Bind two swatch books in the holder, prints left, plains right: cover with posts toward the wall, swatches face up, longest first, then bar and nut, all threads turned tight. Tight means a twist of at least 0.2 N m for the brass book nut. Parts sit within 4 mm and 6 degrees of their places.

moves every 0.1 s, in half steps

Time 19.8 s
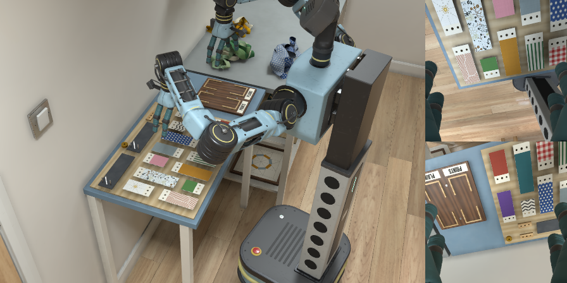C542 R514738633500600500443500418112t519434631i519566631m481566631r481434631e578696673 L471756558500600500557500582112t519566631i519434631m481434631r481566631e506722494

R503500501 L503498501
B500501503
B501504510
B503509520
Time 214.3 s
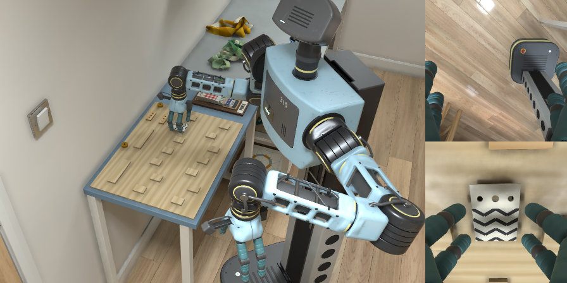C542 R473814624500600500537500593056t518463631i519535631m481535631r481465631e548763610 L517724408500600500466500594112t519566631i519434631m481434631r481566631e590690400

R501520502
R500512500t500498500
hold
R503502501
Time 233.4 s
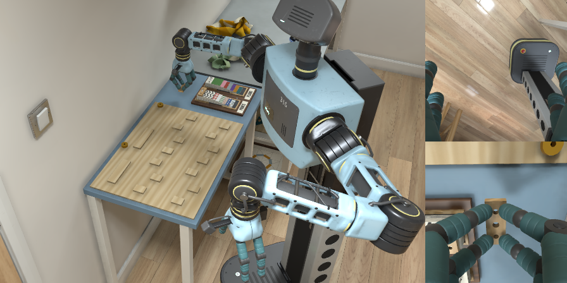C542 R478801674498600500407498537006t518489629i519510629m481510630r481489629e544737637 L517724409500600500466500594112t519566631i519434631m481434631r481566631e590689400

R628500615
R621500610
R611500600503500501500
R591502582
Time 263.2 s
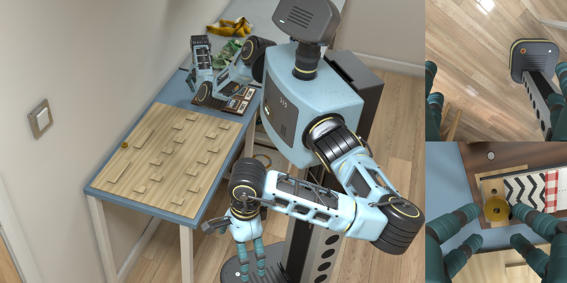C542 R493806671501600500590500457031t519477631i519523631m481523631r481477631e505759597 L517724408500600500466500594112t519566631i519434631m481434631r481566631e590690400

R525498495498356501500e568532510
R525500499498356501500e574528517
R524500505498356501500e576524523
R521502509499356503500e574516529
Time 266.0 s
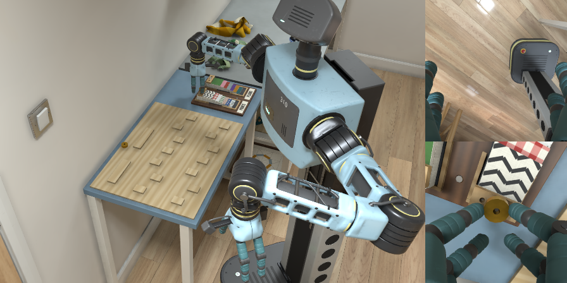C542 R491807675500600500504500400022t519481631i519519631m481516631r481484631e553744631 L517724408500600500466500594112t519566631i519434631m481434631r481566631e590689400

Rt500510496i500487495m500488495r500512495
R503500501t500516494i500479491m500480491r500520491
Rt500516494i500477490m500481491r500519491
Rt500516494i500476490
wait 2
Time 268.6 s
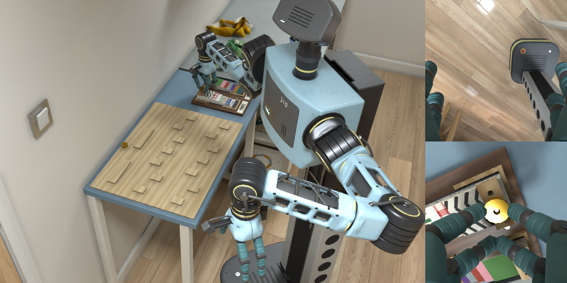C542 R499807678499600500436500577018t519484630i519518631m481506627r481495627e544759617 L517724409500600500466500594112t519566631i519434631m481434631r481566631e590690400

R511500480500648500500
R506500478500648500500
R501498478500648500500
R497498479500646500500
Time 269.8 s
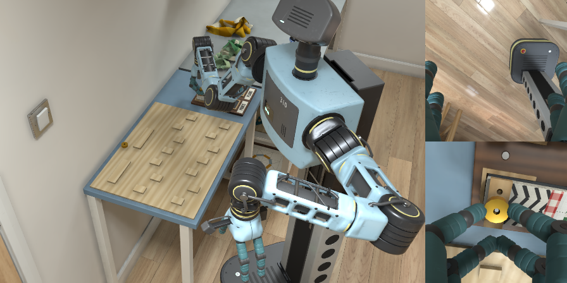C542 R494807671499600500595501469018t519484630i519518631m481506627r481495627e511762597 L517724408500600500466500594112t519566631i519434631m481434631r481566631e590690400

R482498513500646500500
R486496515500640500500t500511496i500482493m500491496r500509496
R489496513500614500500t500503499i500495498m500497499r500502499e436452502
R494498510501580497500t500499500i500501500m500501500r500499500e450458501
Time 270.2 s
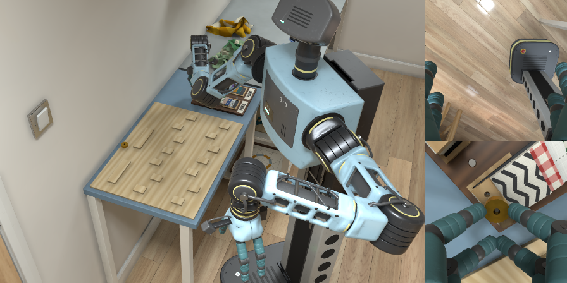C542 R491807673499600500553500415019t519483631i519518631m481506627r481494627e500755597 L517724408500600500466500594112t519566631i519434631m481434631r481566631e590690400

R499498505501542497500t500497500i500503500m500503500r500497500
Rt500495500i500505500m500507500r500494500
R500498500500504500500t500494500i500505500m500511502r500489502
Rt500497500i500503500m500512503r500488503
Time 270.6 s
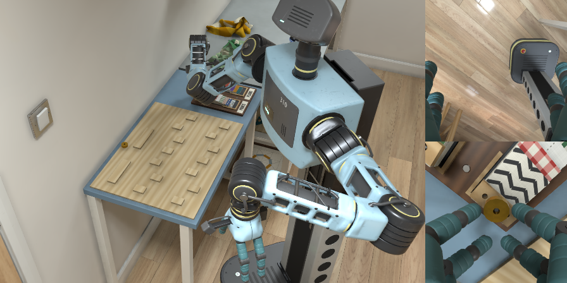C542 R491807674500600500536500407031t519477631i519524631m481514629r481486629e496752598 L517724408500600500466500594112t519566631i519434631m481434631r481566631e590690400

Ri500500501m500509503r500490503
R503500501i500499500m500506502
Rr500496501
R503498501500496500500
R503496498500476500500m500502500
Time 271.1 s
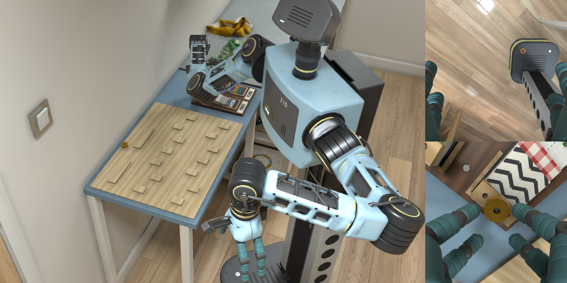C542 R491807674500600500537500407030t519477631i519523631m481522631r481478631e497752598 L517724408500600500466500594112t519566631i519434631m481434631r481566631e590690400

R505494493500448500500
R509494488500412500500m500501500
R515494487500384500500
R519496489500368500500
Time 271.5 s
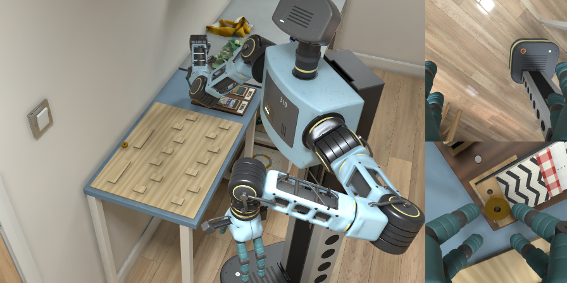C542 R492806672500600500571500430030t519477631i519523631m481523631r481477631e500755596 L517724408500600500466500594112t519566631i519434631m481434631r481566631e590690400

R522498490500362500500e559542498
R522500494501360502500
R524502498500360500500
R525500504500360500500
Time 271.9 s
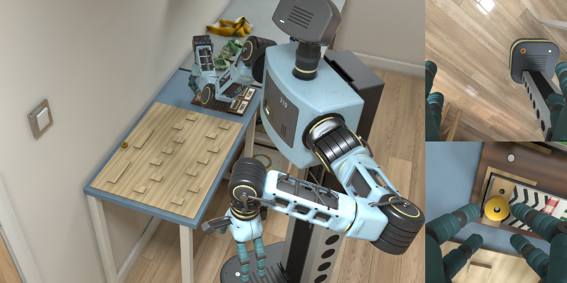C542 R495806671500600501600500503030t519477631i519523631m481523631r481477631e510762596 L517724408500600500466500594112t519566631i519434631m481434631r481566631e590690400

R523500508500360500500
R520500511498360501500
R518500515498360501500
R514500517498360501500
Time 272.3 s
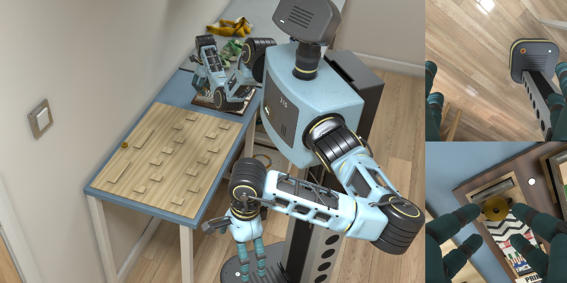C542 R499806672500600501566499575030t519477631i519523631m481523631r481477631e521765601 L517724408500600500466500594112t519566631i519434631m481434631r481566631e590690400

R511500519498360501500
R507500521500360500500e567494545
R503500521501360502500e564488547
R499500522499360503500
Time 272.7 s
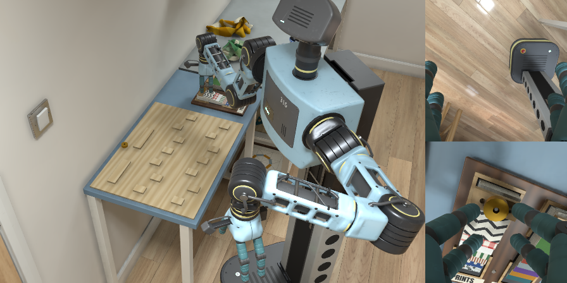C542 R500806675501600501490499600030t519477631i519523631m481523631r481477631e532764608 L517724408500600500466500594112t519566631i519434631m481434631r481566631e590690400

R493498520499360503500
R490498519498360501500
R487498517500360500500
R485500511500362500500
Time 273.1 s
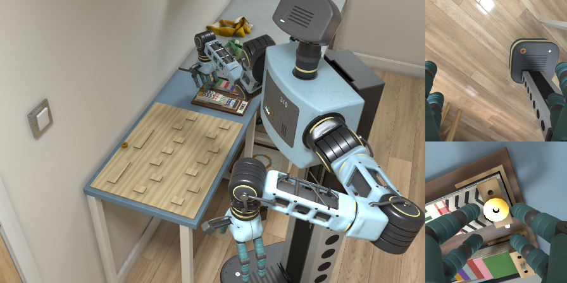C542 R498806679500600500421500561030t519477631i519523631m481523631r481477631e540760615 L517724408500600500466500594112t519566631i519434631m481434631r481566631e590689400

R483504507501362502500
R480504502499360503500
R481504499498360501500
R483502494500360500500
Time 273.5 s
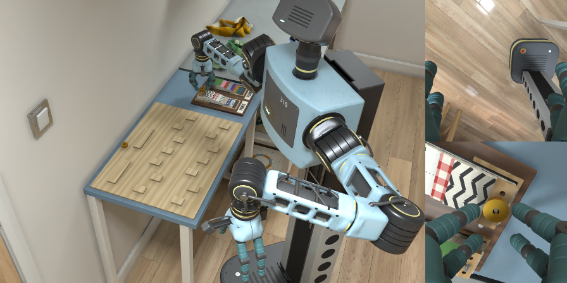C542 R495807679500600500401500484030t519477631i519523631m481523631r481477631e545756622 L517724408500600500466500594112t519566631i519434631m481434631r481566631e590689400

R484500493500368500500t500506500i500493500m500495500r500505500
R490500490500394500500t500510500i500490500
R493500492498424501500t500504500i500495500m500495500r500505500
R497500495498458501500t500498500i500501500m500495500r500505500
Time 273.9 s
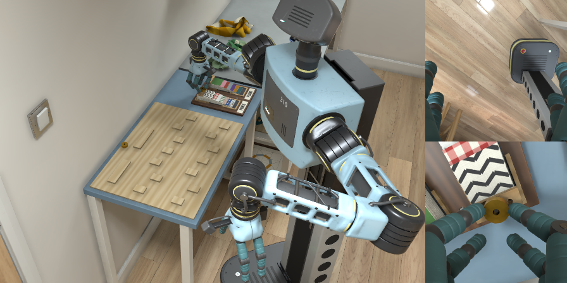C542 R492807678500600500432501427022t519482631i519520632m481519631r481482631e548752626 L517724408500600500466500594112t519566631i519434631m481434631r481566631e590689400

Rm500495500r500505500
Rt500502500i500496499m500499500r500501500
Rt500513496i500480493m500486494r500514494
Rt500521491i500468485m500475486r500525486
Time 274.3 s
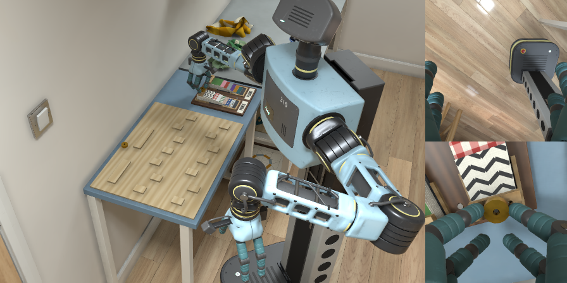C542 R492807678500600500438500421021t519482631i519519631m481513630r481487630e548751626 L517724408500600500466500594112t519566631i519434631m481434631r481566631e590689400

Rt500520491i500468484m500476486r500524486
Rt500520491i500468484m500483490r500517490
Rt500516494i500473487m500488494r500512494
R504498502500516500500t500512496i500479491m500493497r500507497
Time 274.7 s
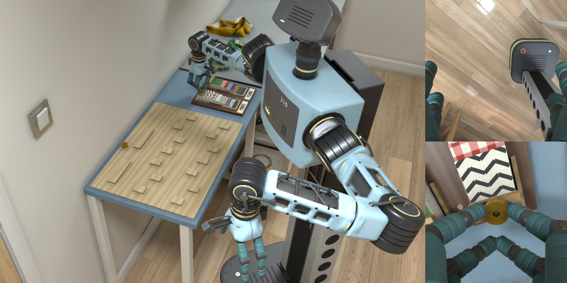C542 R492807678500600500438500421019t519483630i519518631m481506627r481495627e548751626 L517724408500600500466500594112t519566631i519434631m481434631r481566631e590689400

R505498504500540500500
R511498507500576500500
R517498509500608500500e482526476
R521498509500632500500t500515495i500477490m500491496r500509496
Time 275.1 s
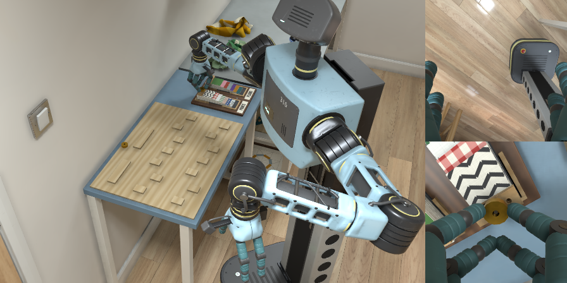C542 R493807679500600500415500448019t519483631i519518631m481506627r481494627e547753624 L517724409500600500466500594112t519566631i519434631m481434631r481566631e590690400

R524500505500644500500t500517493i500473487m500487493r500513493
R523500500500648500500t500520491i500469484m500483490r500517490
R523500496500650500500t500522490i500466481m500480488r500520488
R523500492500650500500t500524488i500463478m500477485r500523485
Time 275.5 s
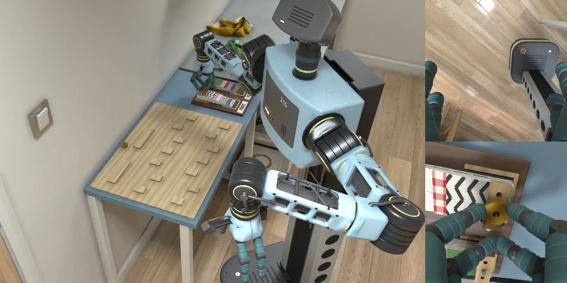C542 R497807679499600500404499529018t519483630i519518631m481505627r481495627e543759618 L517724408500600500466500594112t519566631i519434631m481434631r481566631e590690400

R521500488499648498500t500526487i500460474m500475482r500525482
R517500486499634498500
R514502488499610498500t500522489
R512502489499590498500i500461475
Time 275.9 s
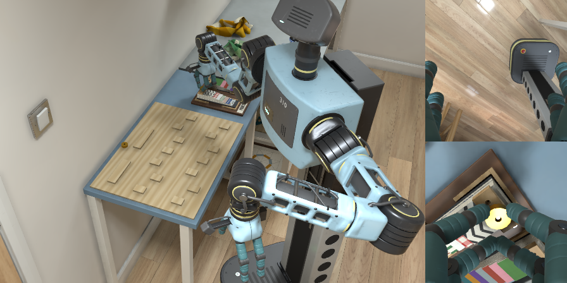C542 R499807677499600500454500589014t519487629i519517631m481505627r481495627e537763612 L517724408501600500466500594112t519566631i519434631m481434631r481566631e590690400

R512500489499578498500
R512500489499574498500
R511500487501574497500
R508502486501574497500
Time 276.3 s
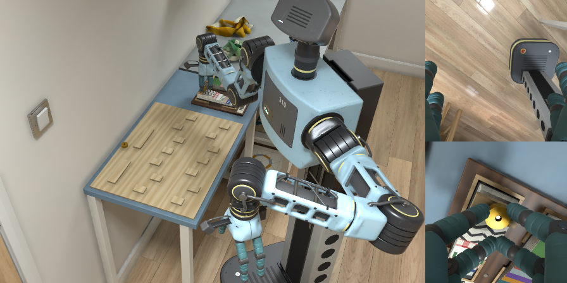C542 R499807676499600500497500600014t519487629i519517631m481505627r481495627e532765608 L517724409501600500466500594112t519566631i519434631m481434631r481566631e590690400

R508500486499574498500
R508500486500574500500
R507500484500574500500
R507502484499574498500
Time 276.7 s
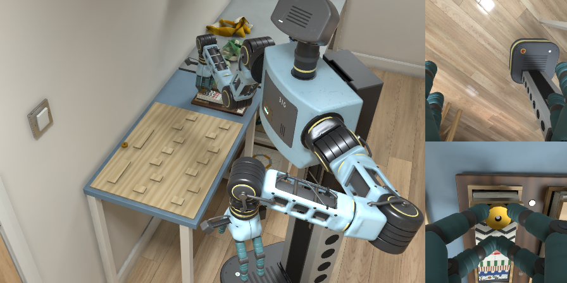C542 R498807674499600501539500592014t519487629i519517631m481505627r481495627e527765604 L517724409501600500466500594112t519566631i519434631m481434631r481566631e590690400

R505502485499574498500
R505502485499574498500
R503500485499574498500
R504500486499564498500
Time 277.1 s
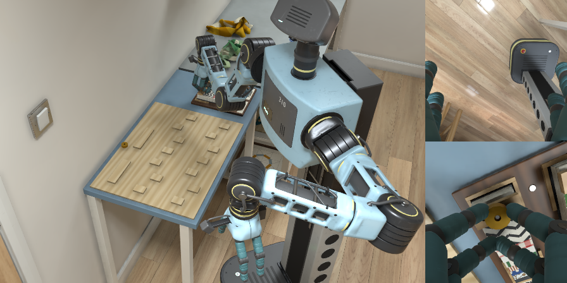C542 R497807673499600501574500567014t519486629i519516631m481505627r481495627e521765600 L517724409501600500466500594112t519566631i519434631m481434631r481566631e590690400

R505500488499548498500
R504500491499536498500
R504500491499528498500
R504500491497526499500
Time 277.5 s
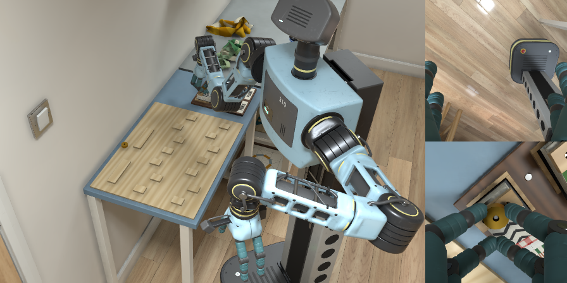C542 R497807672500600501588500547014t519485630i519515631m481505627r481495627e517764599 L517724409500600500466500594112t519566631i519434631m481434631r481566631e590690400

R503496498500492500500
hold
R506498499
hold
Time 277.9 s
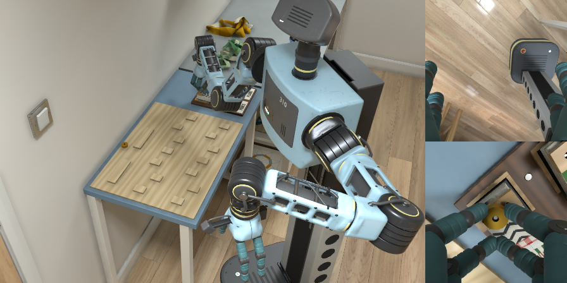C542 R497807672500600501587500549014t519485630i519515630m481505627r481495627e517764599 L517724409500600500466500594112t519566631i519434631m481434631r481566631e590690400

hold
R502498496500514500500
R500498496500528500500
R499498494501536502500
